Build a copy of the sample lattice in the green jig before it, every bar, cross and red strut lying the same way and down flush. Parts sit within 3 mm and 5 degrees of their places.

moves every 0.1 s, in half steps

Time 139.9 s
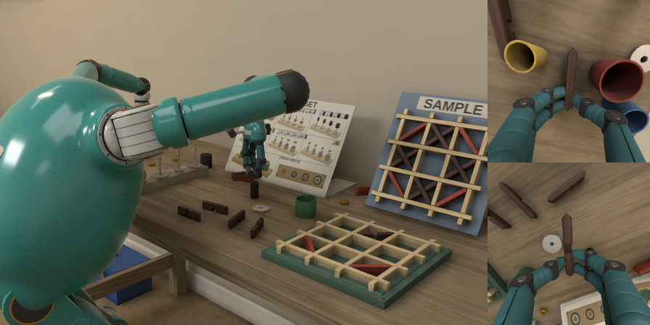C515 R506603603500600500457500590006t500489645i512512646m488512646e524537530 L398624753500600500415500553006t500512644i512489646m488488646e367546688

hold
hold
hold
L501500498
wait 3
R519500497 L500472500
R538500492 L503440497
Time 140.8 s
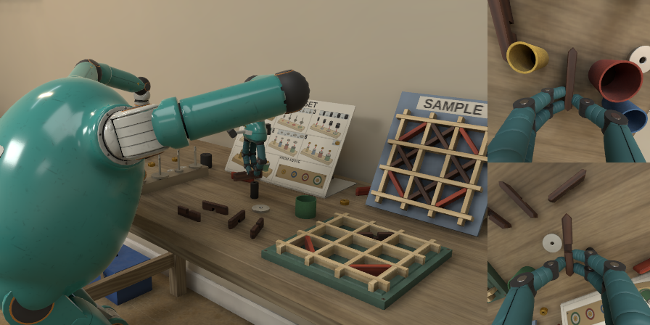C515 R508603603500600500456500590006t500489645i512512646m488512646e524537530 L398621753500600500415500553006t500512644i512489646m488488646e366545688

R555500486 L516422481
R564500485 L529422462500504500500
R559500487e504502484 L541434443500510500500
R545502490e502498490 L550452430500516500500
R526500495 L558466422500518500500
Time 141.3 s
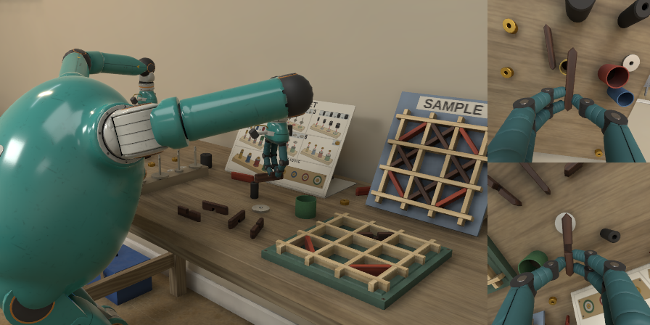C515 R523603599500600500457500590006t500489645i512512646m488512646e525538525 L407603741500600501419500559006t500512644i512489646m488488646e358536685

L561476419500518500500
L561478419498520499500
L561480419498520499500
R500500500 L561480419498520499500
L561480419498518499500
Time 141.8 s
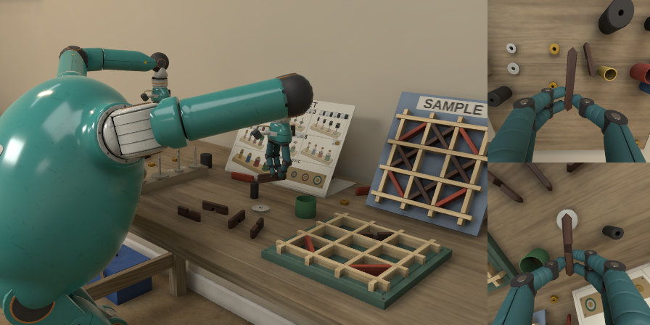C515 R524603599500600500457500590006t500489645i512512646m488512646e525538525 L424597719500600501432499573006t500512644i512489646m488488646e358534684

L561480419498518499500
L559480420498518499500
L552482431499516502500
L542486446499514502500
L524492469498508499500
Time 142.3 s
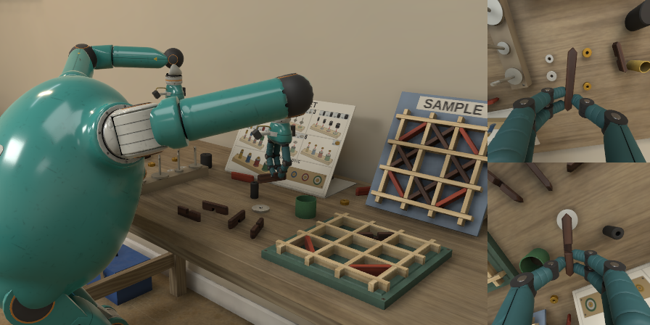C515 R524603599500600500457500590006t500489645i512512646m488512646e525538525 L439592699499600501444499583006t500512644i512489646m488488646e365533685

L506498490
hold
hold
B500499499
B502497496
